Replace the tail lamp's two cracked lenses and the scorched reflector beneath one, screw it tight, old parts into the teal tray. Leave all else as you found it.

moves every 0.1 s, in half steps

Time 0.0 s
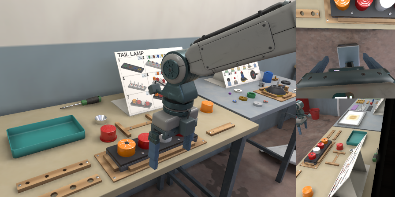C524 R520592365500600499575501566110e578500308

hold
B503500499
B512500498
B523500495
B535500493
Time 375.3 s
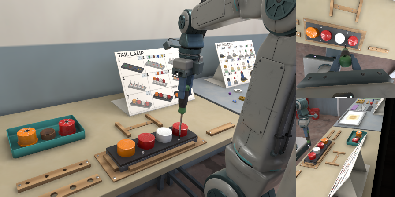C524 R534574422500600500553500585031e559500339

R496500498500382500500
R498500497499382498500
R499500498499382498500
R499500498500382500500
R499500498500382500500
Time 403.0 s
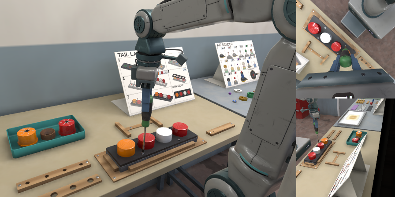C524 R503575398500600500486500401031e558500331

R498510501500502500500
hold
hold
R500500500
R501490502498494501500
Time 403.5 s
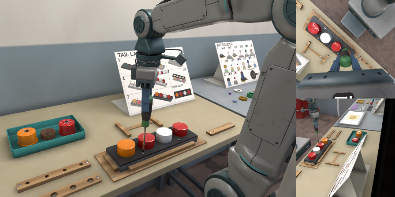C524 R503575398501600500485500401031e558500331

R501490502498452501500
R502494503500408500500
R502500503502388499500
R500500504500382500500
R499500503499382498500
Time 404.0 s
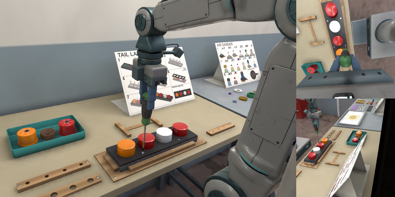C524 R503574399500600500560500420031e559500332

R499500503499382498500
R499500503499382498500
R498500504500384500500
R497500502500384500500
R496500500501382497500e509500513
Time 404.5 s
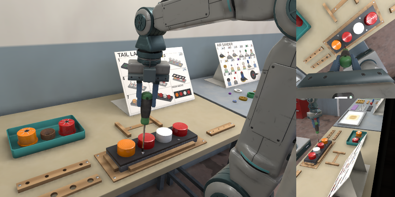C524 R503574400500600500600500506031e560500334

R496498500501382497500
R496500500500382500500
R497500499500382500500
R499500498499382498500
R499500498499382498500
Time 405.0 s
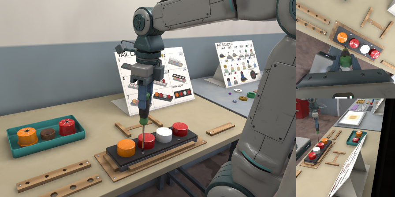C524 R502574399500600500529500596031e562500337

R498500497500382500500
R498498497500384500500
R500498496502384499500
R500500496502382499500
R501500497499382498500
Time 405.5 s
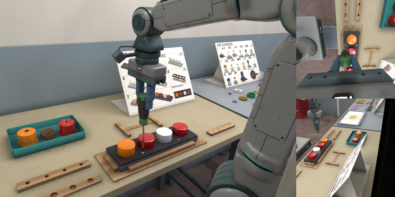C524 R501574399500600500436500577031e564500338

R501500497499382498500
R502502499500390500500
R503510498500432500500
R502516499500484500500
R498512501500544500500
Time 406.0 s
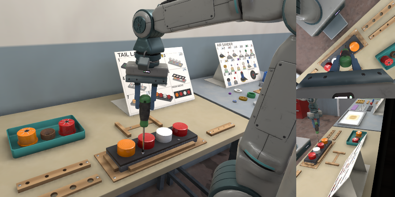C524 R502575398500600500400500504031e565500339

R497510502500592500500
R498510504498616501500
R499510503498620501500
R501510502501620502500
R501510502500620500500
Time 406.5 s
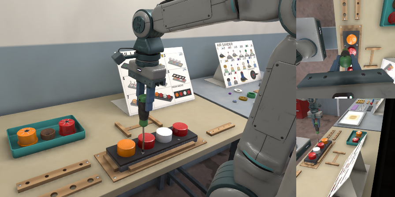C524 R502575399500600501448499585031e563500338

R501510502498620501500
R501510502498620501500
R502510499498620501500
R502510499498620501500
R500510500497620502500
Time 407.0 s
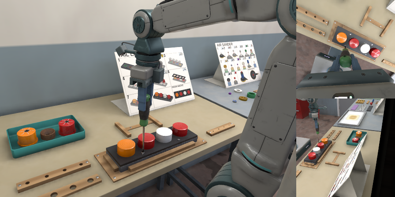C524 R502575399500600501552499585031e562500336

R500510500497620502500
R500510500499620503500
R502510499499620503500
R502510499499620503500
R500510500499620503500
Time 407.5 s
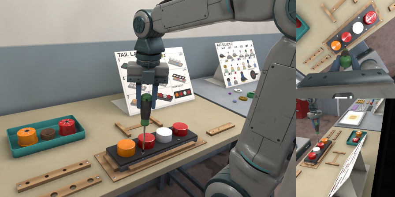C524 R503575399501600501600499492031e560500335

R501510497499620503500
R501510497500620504500
R501510497502620503500e502500496
R500510496501620502500
R498510497501620502500
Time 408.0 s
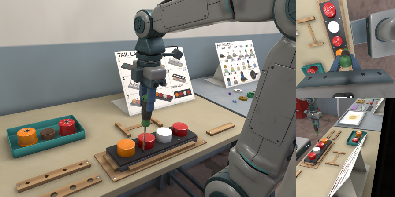C524 R503575399501600500538500407031e559500333

R498510497501612502500
R499510498501572502500
hold
R500510500500506500500
hold
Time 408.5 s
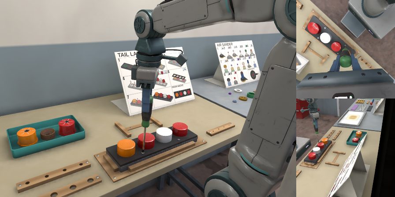C524 R503575398500600500486500401031e559500332

hold
R500500500
R498492501500494500500
R501490502500452500500
R502494503500408500500
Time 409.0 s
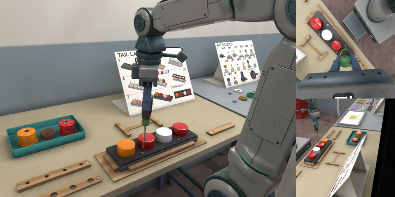C524 R503574398500600500510500400031e559500332

R502498503499388498500
R500500504499384498500
R499500503499382498500
R499500503500382500500
R498500504500382500500
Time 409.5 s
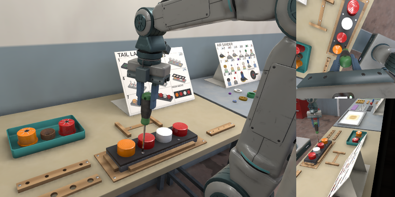C524 R503574399500600501593500463031e560500334

R498500504499382498500
R497500502499382498500
R497500502499382498500
R498500501500382500500
R497500499500382500500
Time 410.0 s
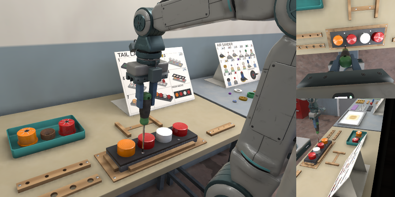C524 R502574400500600500575500567031e561500336

R496500498500384500500
R496498498502384499500
R496500498502382499500
R498500497499382498500
R501500497499382498500
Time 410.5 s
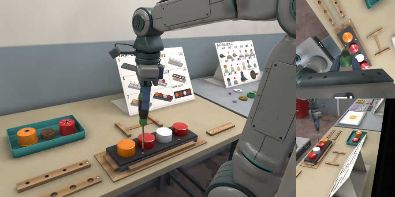C524 R501574399500600500475500597031e562500337

R501500497500382500500
R501500497500382500500
R500500496502382499500e514502510
R501500497502382499500
R502500496500390500500
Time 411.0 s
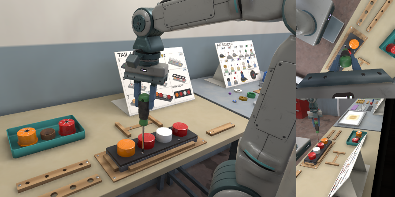C524 R502574398500600500402500521031e565500339

R503508498499432498500
R502516499500484500500
R498512501500546500500
R497510502498594501500
R498510504498614501500
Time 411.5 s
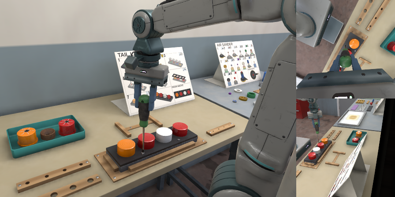C524 R502575398500600500411500545031e565500339

R498510504498620501500
R499510503498620501500
R501510502500620500500
R500510500500620500500
R503510501498620501500
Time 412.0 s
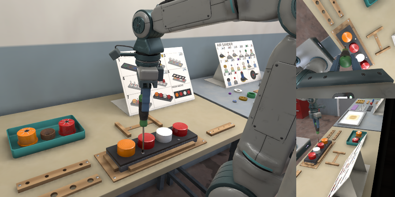C524 R502575399500600501489499599031e563500337

R501510502498620501500
R502510499498620501500
R500510500498620501500
R500510500498620504500
R500510500498620504500
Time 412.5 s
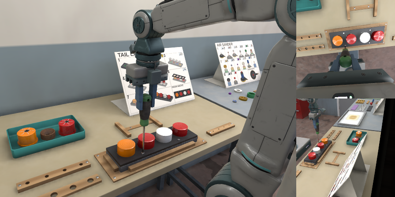C524 R502575400501600501589499546031e561500336

R500510500499620503500
R500510500499622503500
R500510500499622503500
R501510497500620504500
R501512497502620503500
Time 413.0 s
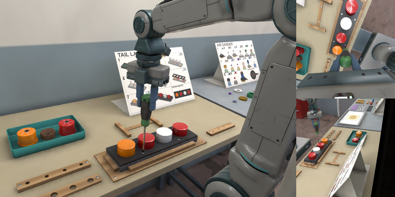C524 R503575399501600500581499441031e559500334

R501512497502620503500
R499512498499620503500
R498512497499620503500
R498512497501612502500
R498512497501572502500
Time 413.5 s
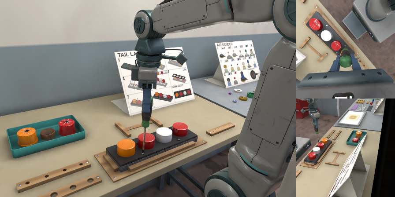C524 R503575398500600500490500400031e558500332

hold
hold
hold
R498500501
R499490503498494501500
R499490503500454500500e508498509
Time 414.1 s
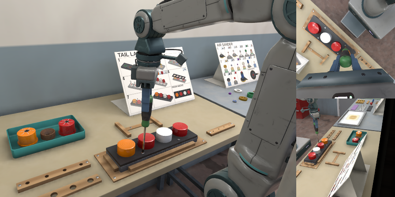C524 R503575398500600500488500401031e558500332

R501494502500408500500
R502500503499386498500
R500500504499384498500
R500500504500384500500
R499500503500382500500
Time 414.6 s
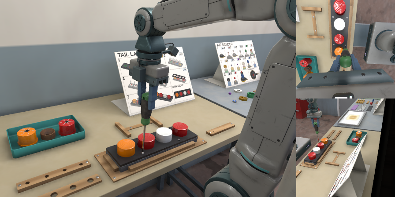C524 R503574399500600500576500435031e560500334

R499500503499382498500
R498500504499382498500
R497500502500382500500
R497500502500382500500
R496500500501382497500
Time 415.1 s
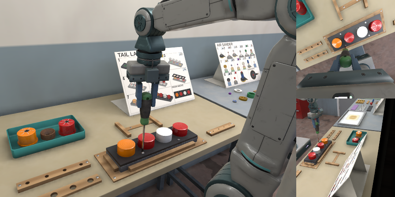C524 R502574400500600500592500539031e561500336

R496500500501384497500
R497498499500384500500
R498498497500382500500
R498500497500382500500
R498500497499382498500
